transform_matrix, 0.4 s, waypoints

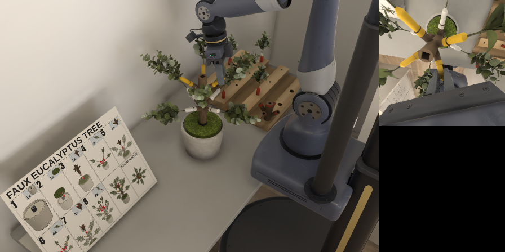R 345 59 316, -28 9 -96, 38 -90 -19, 11. Base. Camera -218 965 1173, 43 -56 -71, -80 -60 -1
matrix: 0.882 0.381 -0.278 0.345 0.418 -0.904 0.087 0.059 -0.218 -0.193 -0.957 0.316; gripper: 0.011
base: 0.000 0.000 0.000

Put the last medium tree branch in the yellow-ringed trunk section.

matrix: 0.882 0.381 -0.279 0.344 0.418 -0.904 0.086 0.059 -0.220 -0.192 -0.956 0.315; gripper: 0.030
